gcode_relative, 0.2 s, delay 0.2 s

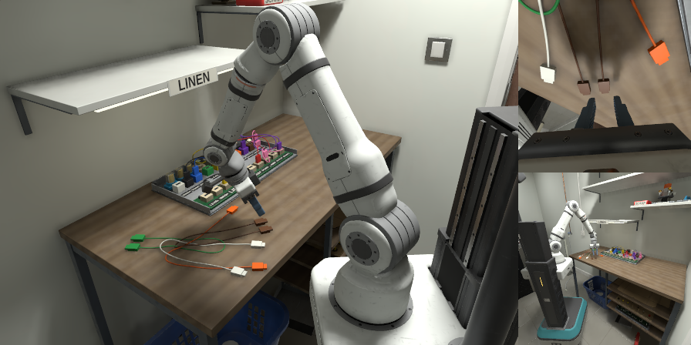R 286 -349 56, -41 -12 -91, 31 -95 -1, 31. Base. Camera 268 553 651, 1 -88 -47, -100 1 -4

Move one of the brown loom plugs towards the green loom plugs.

G91 G1 X0.6 Y-0.1 Z-14.5 A0.1 B0.1 C0.5 S30.7
